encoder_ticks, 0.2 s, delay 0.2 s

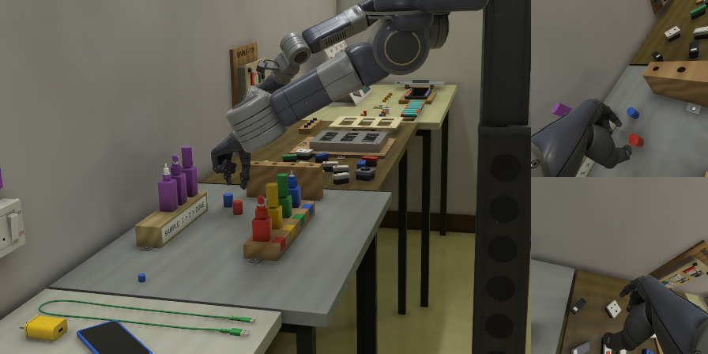R joints 64 99 -111 96 58 -53 78, 539 -372 171, 0 1 -100, 88 -48 0, 47, tips 15 4 124, 15 89 125, 6 43 74, -10 40 66, -22 39 60. L joints 17 64 -92 84 37 -58 48, 515 -50 82, 0 0 -100, -87 50 0, 22, tips 15 -21 124, 15 -73 125, 7 -43 74, -10 -40 66, -22 -39 60. Torso joints 598. Base. Camera -116 1641 576, 30 -92 -26, -95 -30 -4
2771,3174,785,3137,2709,1442,2932,47,15,4,124,15,89,125,6,43,74,-10,40,66,-22,39,60,2240,2773,998,3009,2474,1387,2593,22,15,-21,124,15,-73,125,7,-43,74,-10,-40,66,-22,-39,60,598,0,0,2048

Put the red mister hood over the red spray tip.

2771,3174,784,3136,2708,1443,2932,47,15,5,124,15,89,125,6,43,75,-10,40,66,-21,39,60,2236,2750,986,2985,2451,1412,2594,22,15,-21,125,15,-73,125,7,-43,74,-10,-40,66,-22,-40,59,598,0,0,2048
